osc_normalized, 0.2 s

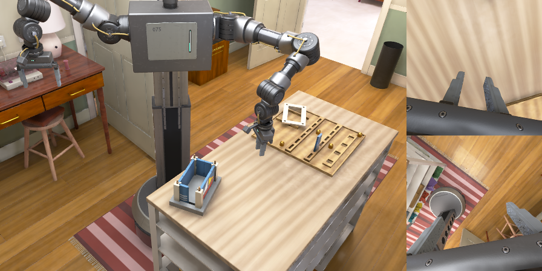R 344 -506 444, 0 0 -100, 0 -100 0, 110. L 471 346 157, 0 0 -100, -100 -10 0, 35. Base. Camera 1622 -82 1141, -79 12 -61, 13 99 3

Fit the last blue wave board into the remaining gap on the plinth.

[0.000, 0.000, 0.000, 0.000, 0.000, 0.000, -1.00, -0.110, 0.270, -0.010, -0.006, -0.005, 0.157, 0.36, 0.000, 0.000, 0.000]
